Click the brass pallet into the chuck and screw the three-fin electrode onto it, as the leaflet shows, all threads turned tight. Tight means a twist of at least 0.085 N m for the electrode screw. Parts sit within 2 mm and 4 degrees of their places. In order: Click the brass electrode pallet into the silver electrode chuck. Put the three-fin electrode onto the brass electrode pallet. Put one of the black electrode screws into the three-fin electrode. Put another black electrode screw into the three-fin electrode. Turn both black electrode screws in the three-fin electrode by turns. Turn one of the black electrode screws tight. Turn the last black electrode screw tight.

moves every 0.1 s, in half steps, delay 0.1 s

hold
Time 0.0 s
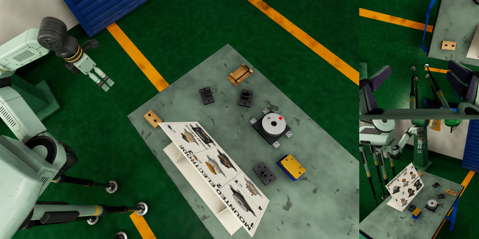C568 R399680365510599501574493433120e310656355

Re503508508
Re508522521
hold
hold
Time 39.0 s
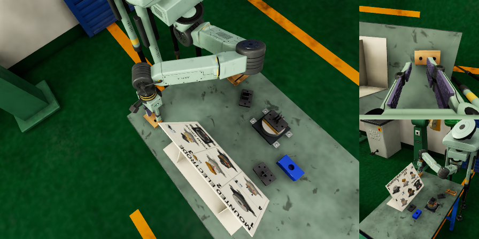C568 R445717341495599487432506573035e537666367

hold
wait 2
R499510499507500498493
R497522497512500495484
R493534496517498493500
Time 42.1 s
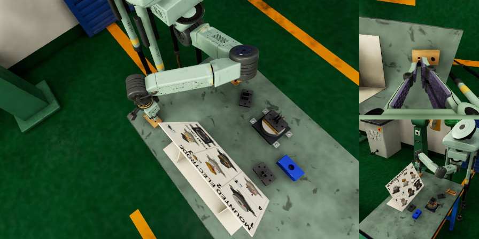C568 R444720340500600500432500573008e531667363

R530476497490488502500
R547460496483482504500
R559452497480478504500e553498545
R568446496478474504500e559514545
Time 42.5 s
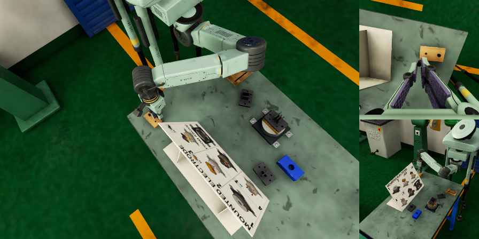C568 R451713339499600490425505565008e537664368

R573446493478472504500e559510554
R578452495479470505500
R580458494482468505500
R583466494485468505500
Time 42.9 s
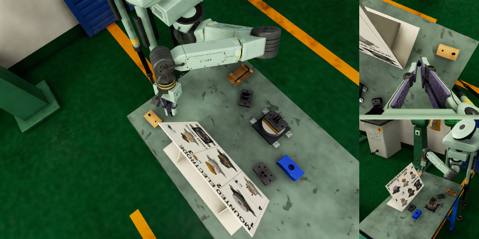C568 R468702338498597474412511546008e550666381

R589474494486466506500
R590484495489464506500e547506580
R592492497492464506500e540504581
R593498495493464505500e534510573
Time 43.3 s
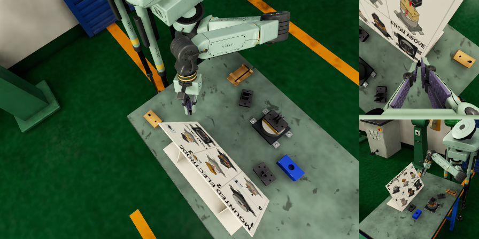C568 R487697337501594465403509521008e561667397

R596506495496464504500
R596512495500464503500
R596514495500464503500
R596514498502464504500
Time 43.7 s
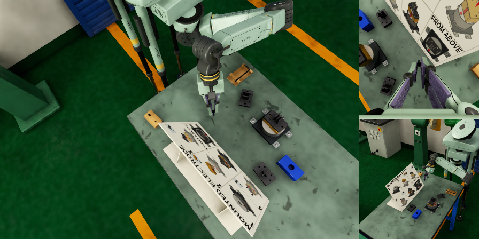C568 R508699336508593464400506494008e568671412

R593512498505464507500
R592508497508464510500
R589504497510466509500
R588502498512466511500e504508514
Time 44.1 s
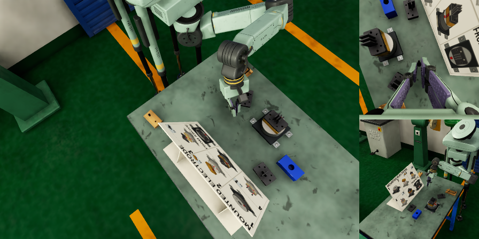C568 R528701335510595470405500467008e571674422

R579500499515468511500e500500506
R576498499518470510500e494482503
R571496499519472512500e493476496
R568494499519472512500
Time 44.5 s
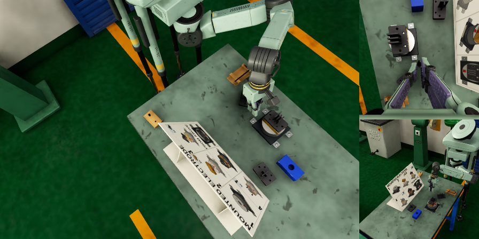C568 R546701335507599484416497446008e571673424

R561494498520476510500
R551494497517480508500
R534496498512486505500
R518496500
